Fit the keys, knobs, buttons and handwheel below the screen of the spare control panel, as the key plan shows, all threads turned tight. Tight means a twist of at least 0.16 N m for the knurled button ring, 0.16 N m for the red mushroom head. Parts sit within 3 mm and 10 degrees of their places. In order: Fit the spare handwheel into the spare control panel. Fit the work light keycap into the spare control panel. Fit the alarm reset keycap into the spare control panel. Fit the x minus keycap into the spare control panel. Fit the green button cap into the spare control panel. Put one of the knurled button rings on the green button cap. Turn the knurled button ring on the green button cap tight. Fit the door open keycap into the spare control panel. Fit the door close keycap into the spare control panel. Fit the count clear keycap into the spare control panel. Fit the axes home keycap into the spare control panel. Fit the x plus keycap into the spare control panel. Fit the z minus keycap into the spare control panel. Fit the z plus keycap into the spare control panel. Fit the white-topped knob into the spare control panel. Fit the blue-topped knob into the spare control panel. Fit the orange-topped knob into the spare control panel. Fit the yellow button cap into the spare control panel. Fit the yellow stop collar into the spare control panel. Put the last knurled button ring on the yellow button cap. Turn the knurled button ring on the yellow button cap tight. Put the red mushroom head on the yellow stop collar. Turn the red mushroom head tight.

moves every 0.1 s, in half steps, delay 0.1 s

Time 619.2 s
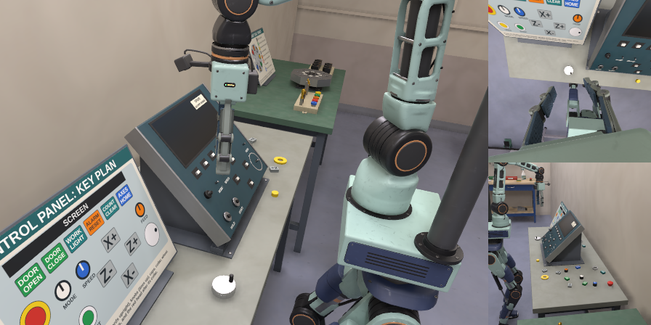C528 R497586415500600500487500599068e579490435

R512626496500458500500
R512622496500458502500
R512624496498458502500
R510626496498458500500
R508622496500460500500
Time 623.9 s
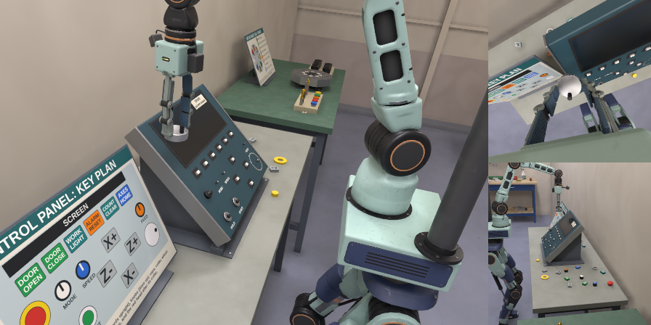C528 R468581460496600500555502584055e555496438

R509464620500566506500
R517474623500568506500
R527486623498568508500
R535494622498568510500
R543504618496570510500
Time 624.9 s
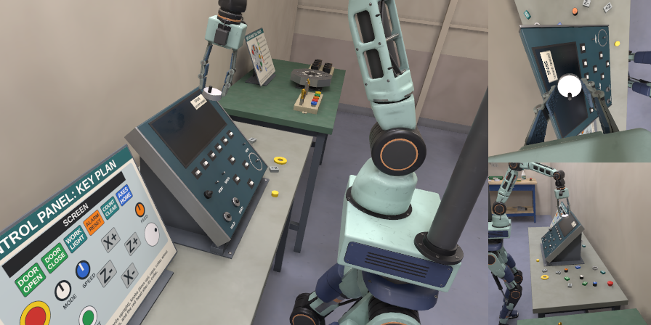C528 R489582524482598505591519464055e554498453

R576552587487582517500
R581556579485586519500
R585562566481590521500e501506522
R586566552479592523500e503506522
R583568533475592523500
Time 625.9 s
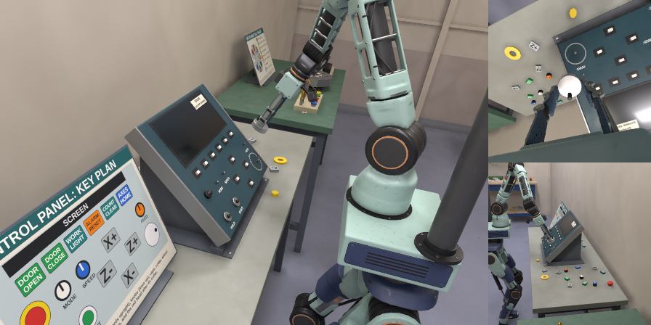C528 R530617543452586514449485415055e560499467

R540556452457580534500
R532554449454576536500
R518546457457564534500
R507536466463554530500
R499528480469542523500
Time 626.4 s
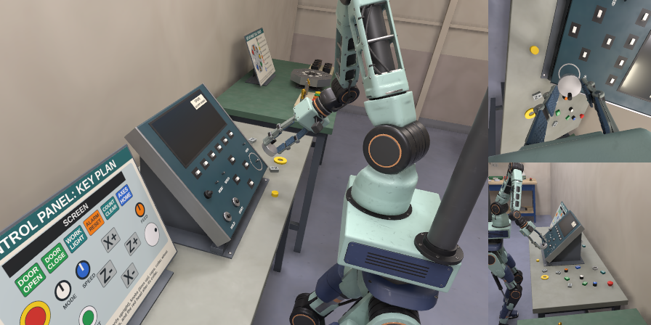C528 R537629532437576518423443471055e562502475

R492522490475530519500
R482524501486516511500e477526531
R476528507494506504500
R480520505
hold
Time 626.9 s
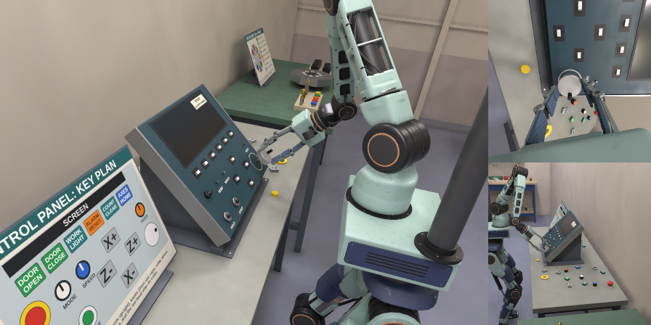C528 R533637532432571519427432496055e557510484

hold
hold
hold
hold
R498500502502502502500
R494502504
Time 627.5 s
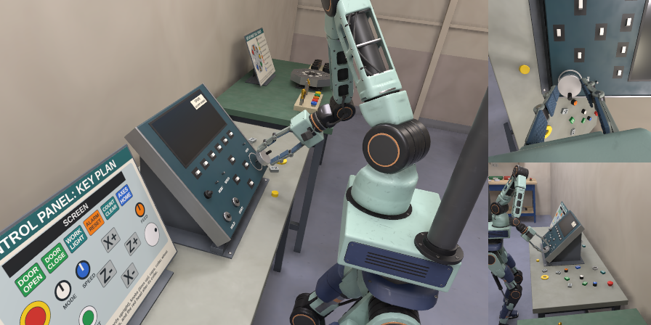C528 R533637532432571520427432495055e557509484

R492506504
R492508504
R494508502
R494508502
R492506502
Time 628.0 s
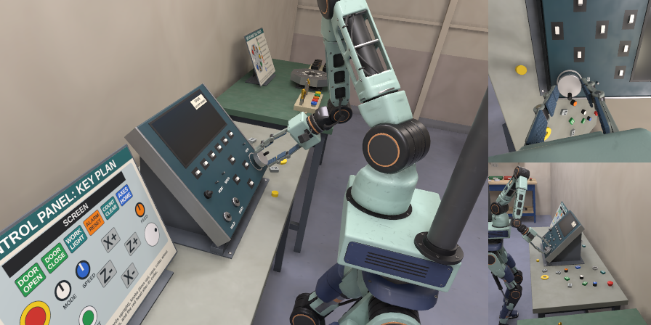C528 R531639532432570520428431496055e555511485

R492506504
R492508502
R492508502
R492508502
R492508502
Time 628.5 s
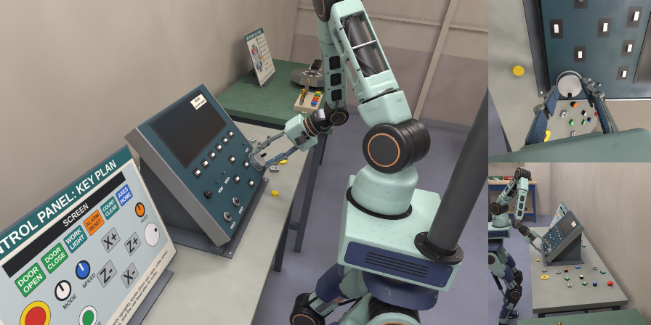C528 R529640533432570521428431496055e554513487

R488512504
R484514505
R482518505
R480520505
R478522505
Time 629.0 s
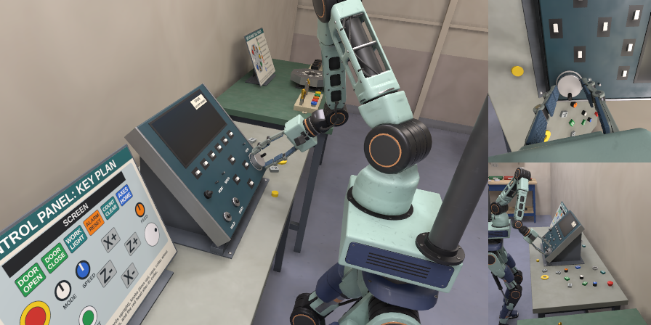C528 R529641533432570521428431496056e553514487

R498502502500500500500
hold
hold
hold
hold
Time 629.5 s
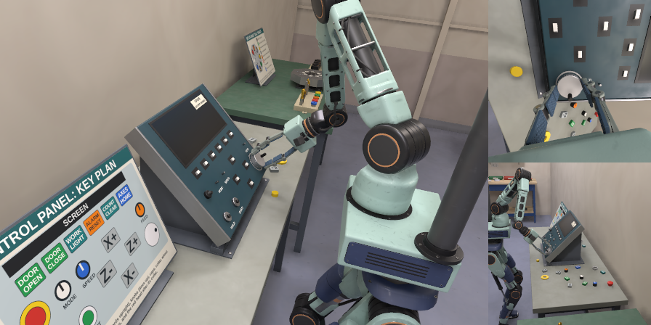C528 R528641533431570521428431496055e553514488

R498500500500500498500
R498500500500498498510
hold
hold
R502496500
R506494498
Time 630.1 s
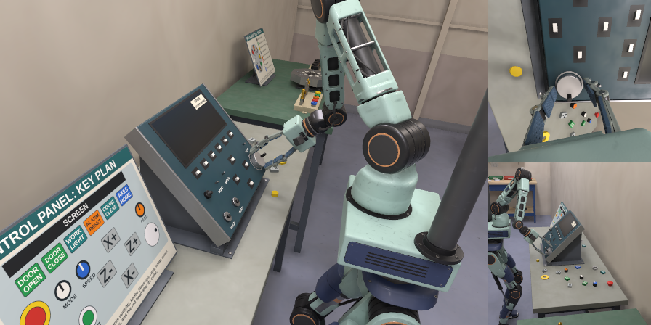C528 R528641534432570520428431496065e553513487

R506496498
hold
hold
R500500500500500500481
hold
hold
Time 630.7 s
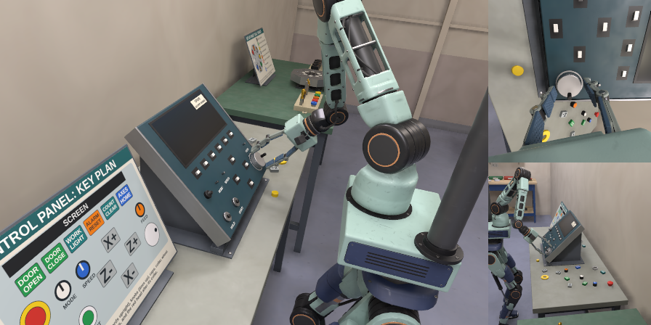C528 R529641533432570520428431496065e554513487

hold
hold
hold
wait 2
R498500500
R494502502
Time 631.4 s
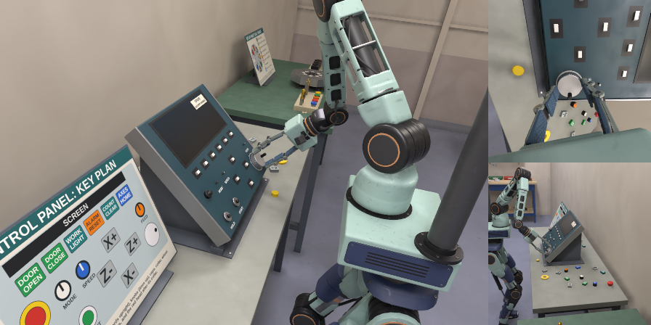C528 R529641533432570520427431496055e554513487

R490506504
R488510504
R484514505
R482516505
R478520507
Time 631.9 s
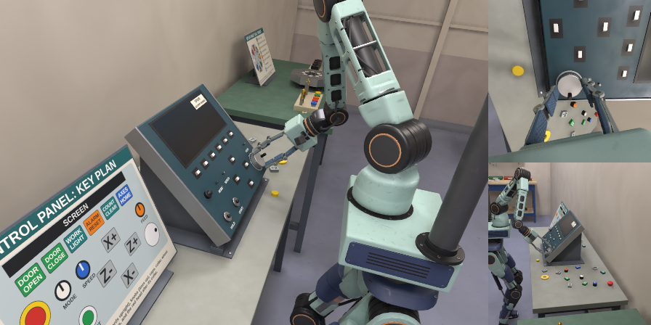C528 R529641533432570521428431496055e553513487

R476522507
R476520507
R496502502500500500500
hold
hold
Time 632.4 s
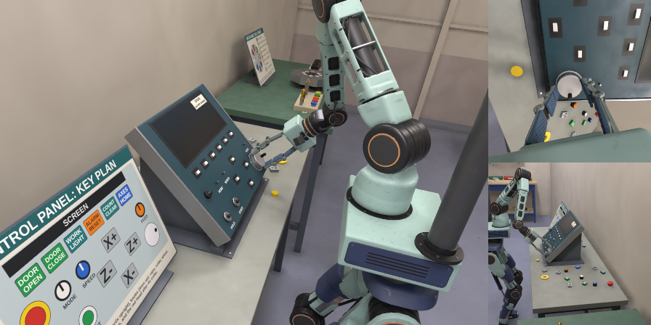C528 R528641534432570520428431497055e553514487

hold
hold
hold
R500496500502498500500
R504492498
hold
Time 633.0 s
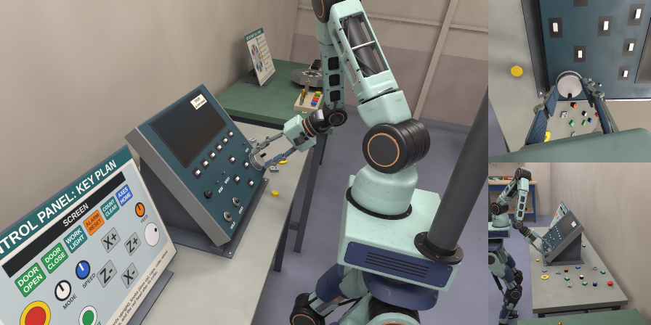C528 R528641534432570520428431496055e554513487

hold
R502498498500500500500
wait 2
R502498498
R500500500
hold
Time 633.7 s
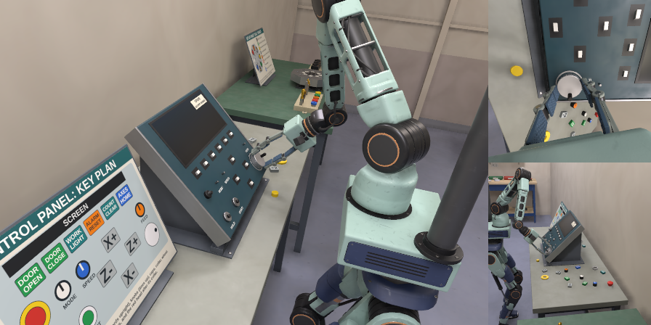C528 R528641534432570520428431496055e553513487

hold
hold
R500500500500500500510
hold
hold
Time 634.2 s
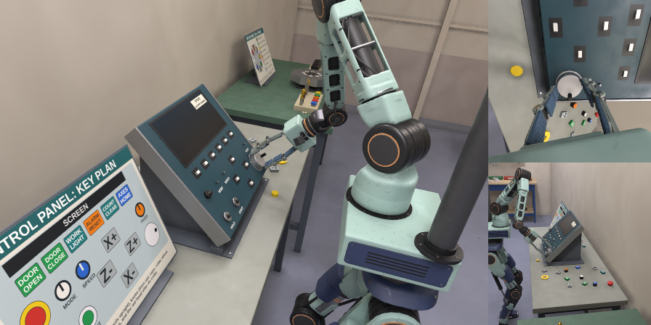C528 R528641534432570520428431496062e553513488

hold
hold
R510490496
R524472491
R526460497504494494500
R518454509509484484500
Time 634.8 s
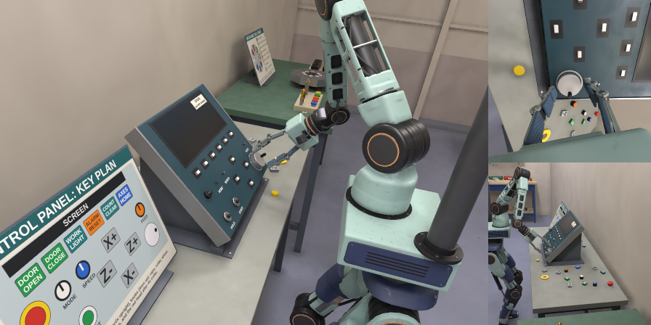C528 R532637533432571521427431495065e557509484

R501442526515472473500
R484424543520462463500
R470410551524450455500
R460402550526442453500
R454402542524432453500
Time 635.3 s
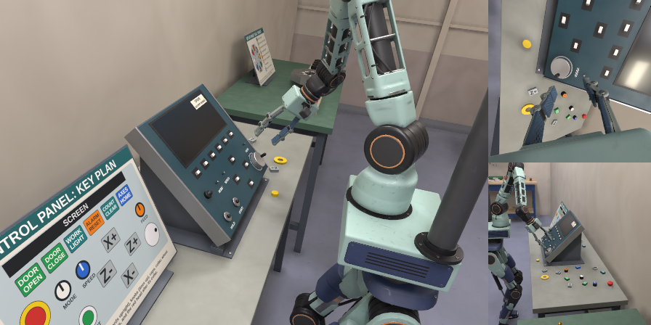C528 R530621540448584514418455464065e560500468

R453408526520424453500
R453416512518420455500
R452420502514416461500e460514490
R448424494509414466500
R442426492505410470500
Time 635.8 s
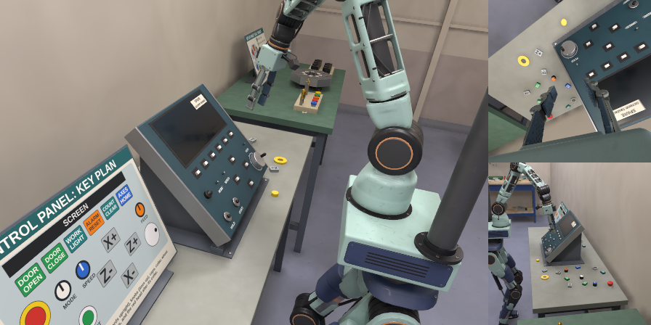C528 R518596546479598507455497411065e553500461

R438424491501408476500
R436422493499410482500
R436424491499412486500
R442430492498418490500
R452440494496432496500
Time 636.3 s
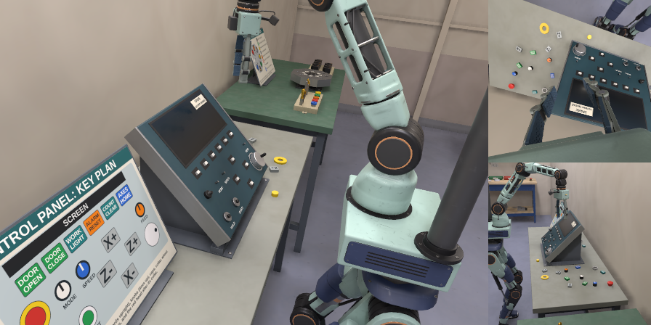C528 R502574545498600502535503406065e545506466

R466454497496450498500
R480474497496468500500
R492492498
R498500498
hold
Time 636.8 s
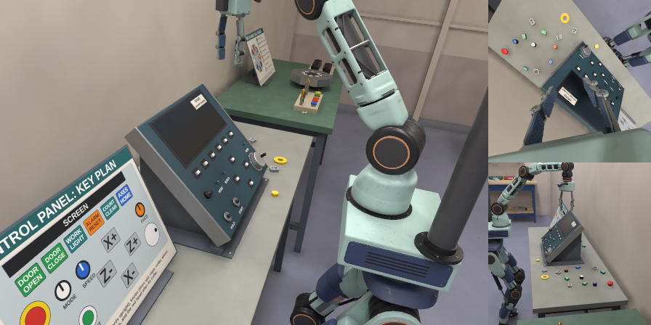C528 R494563544500600501569500428065e542511472

hold
hold
hold
B501501500
B502505500
B504510500
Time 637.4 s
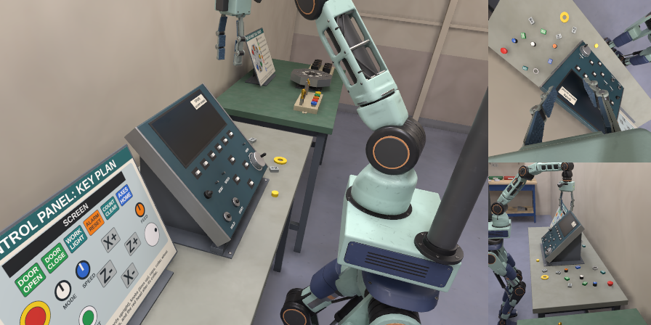C528 R494563543500600500569500428065e542511472

B506515500
B508519500
B509523500
B511527500
B513531500
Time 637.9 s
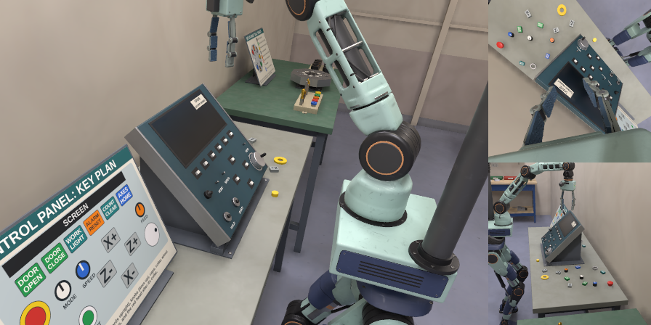C528 R487563535500600500569500428065e536511465

B514533501
B514534501
B515536500
B515537500
B515537500
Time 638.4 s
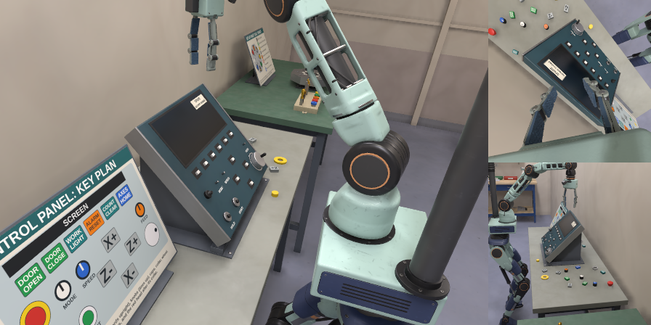C528 R474563519500600500569500428065e524511450

B515536500
B515535500
B514534500
B513532500
B512528501
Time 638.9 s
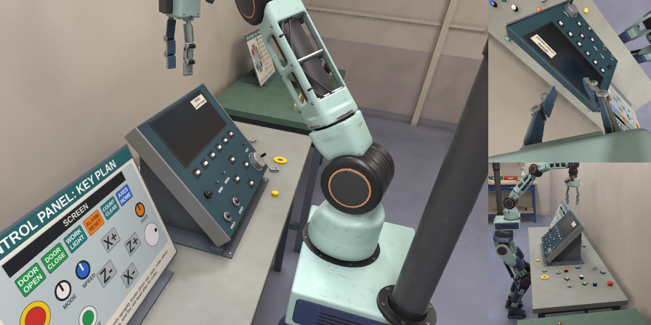C528 R461563503500600500569500428065e510511433

B510525501
B509521500
B507517500
B505512500
B503507500
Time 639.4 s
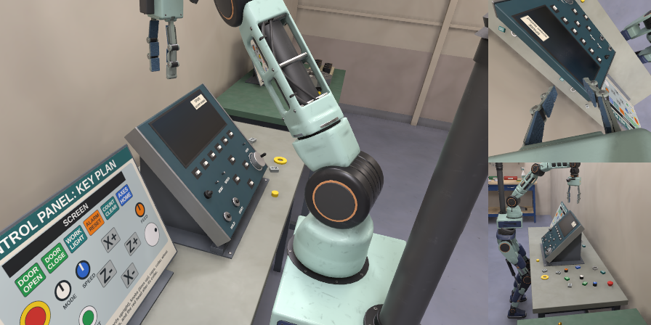C528 R453563492500600500569500428065e502511422

hold
hold
hold
hold
hold
R486502495500494500471
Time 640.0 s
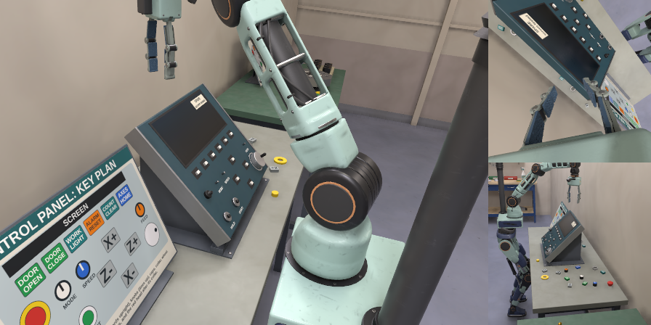C528 R452563492500600500569500428065e500511421

R472506491500486500500
R467518483500478500500
R469528477500470500500
R469528477500466500500
R461522478500466500500
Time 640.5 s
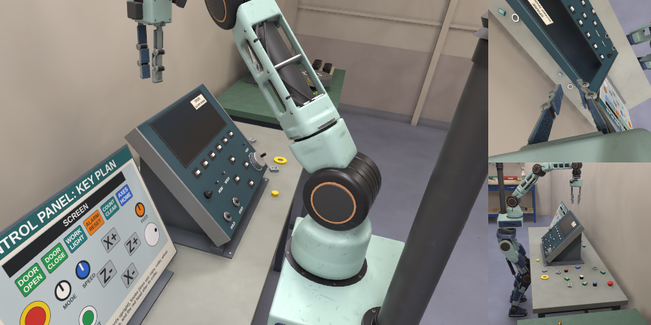C528 R445567488500600500582500442036e498512419

R438516487500466500500
R422514495500466500500
R422540505500472500500
R433570511500478500500
R451596514500484502500
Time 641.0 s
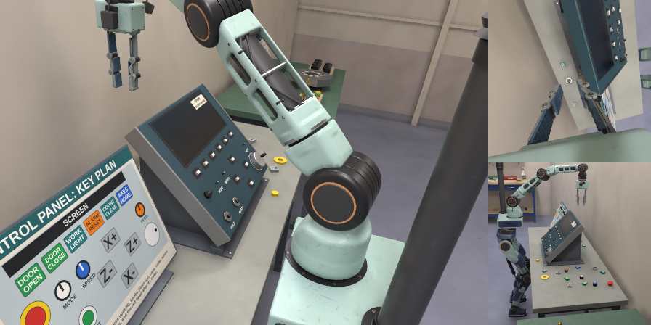C528 R429573485501600500594500467036e489522425

R465614515500486502500
R479614513500490502500
R487612513500492502500
R492606512500494500500
R496604510500494500500
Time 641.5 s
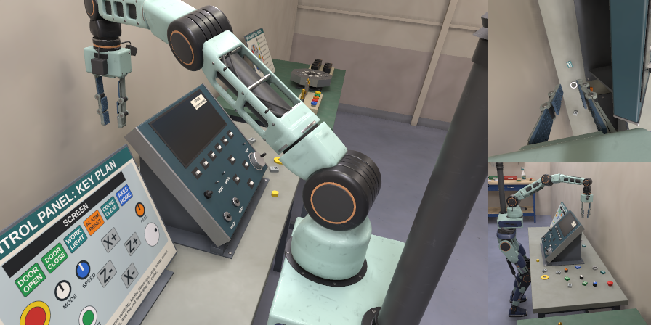C528 R420602489500600500598500479036e483533428

R500602510502496502500
R504600510502496502500
R502598508500496500500
R504596508500494500500
R506596506502494502500
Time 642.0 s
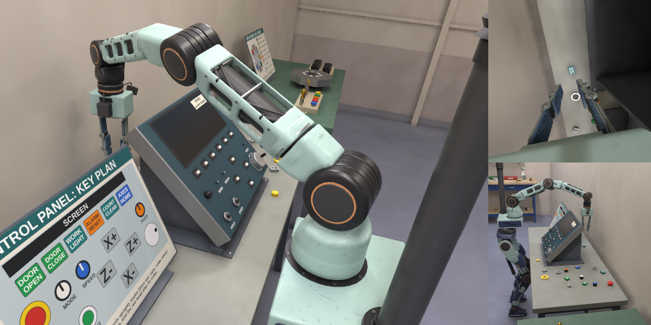C528 R420630492501600499599499483036e479541430

R506588506502494502500
R504574502
R500554502
R500528500
hold
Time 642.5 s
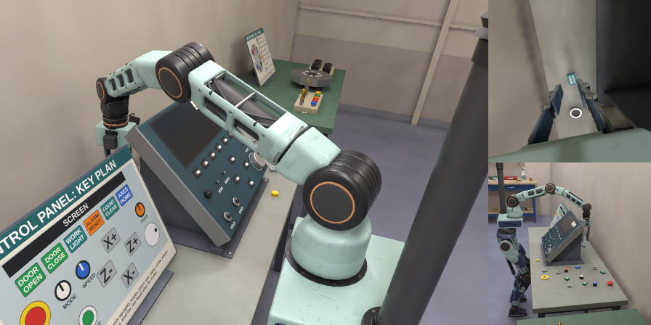C528 R421653493500600500599500487036e476551433

R500498500
hold
hold
R506494502
R512490502
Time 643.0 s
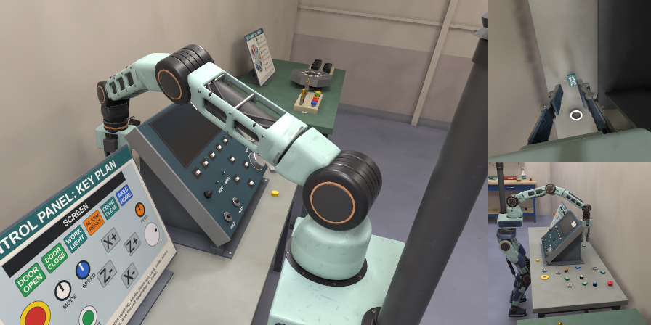C528 R421653493500600500599500487036e476550433

R510506502500502500500
R504526502
R500524502
hold
hold
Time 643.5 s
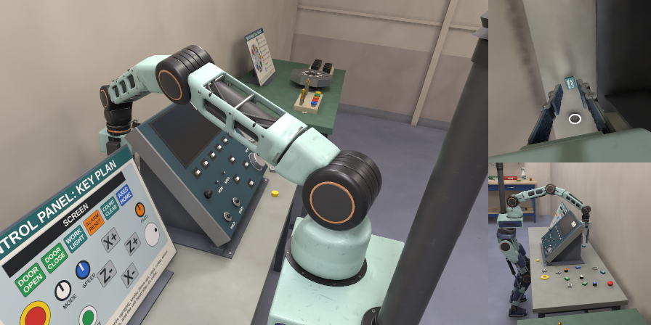C528 R423656493500600500599500486036e477551433

hold
hold
R502508498
R502516496
R502524496
R502528498
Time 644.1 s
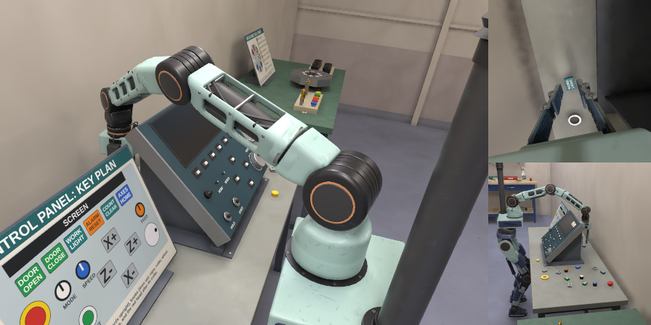C528 R423659493500600500599500486036e476552434

R502528500
R500524500
R500516500
R500510500498500500478
hold
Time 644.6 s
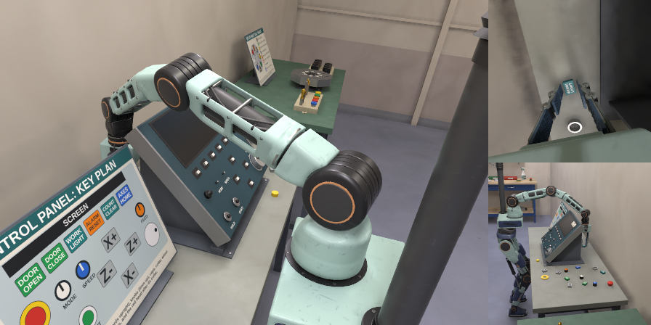C528 R423664493500600500599500486036e476555435

hold
hold
hold
hold
hold
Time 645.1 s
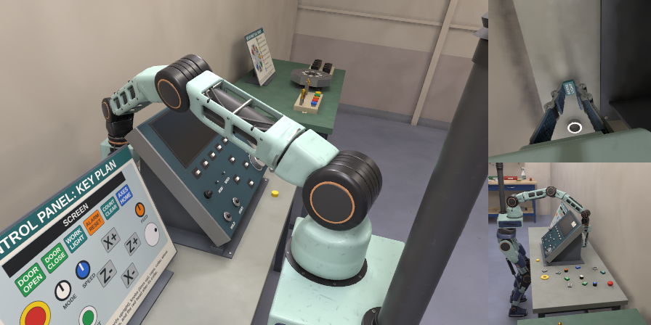C528 R423664493500600499599500486023e476556435

hold
R500476500
R500452502502500502500
R498428506
R498418512502500504500
R495414516e514462493
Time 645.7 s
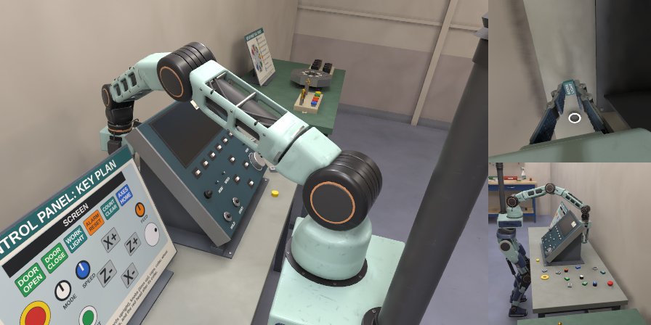C528 R423652494498600501599502486023e477549433

R497416514500502504500e512466492
R495414514500502504500
R499414514500500504500
R501412516502500504500
R501410516502502504500
